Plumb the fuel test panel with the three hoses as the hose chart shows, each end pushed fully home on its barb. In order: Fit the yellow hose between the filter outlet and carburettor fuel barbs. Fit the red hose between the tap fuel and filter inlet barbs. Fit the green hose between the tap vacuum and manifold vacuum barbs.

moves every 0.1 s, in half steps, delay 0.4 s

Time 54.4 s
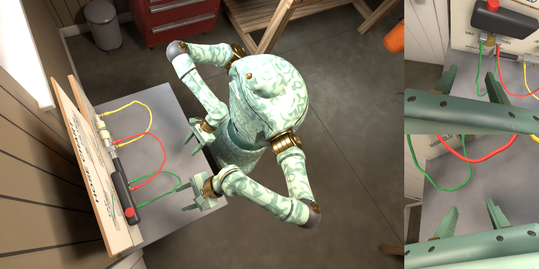C568 R515751336451572451449522583055e498695418 L507714279435574482463491593055e609694268

hold
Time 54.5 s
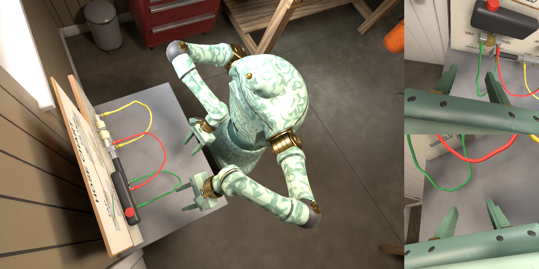C568 R515751336451572451449522583055e498695418 L507714279435574482463491593055e609694268

done
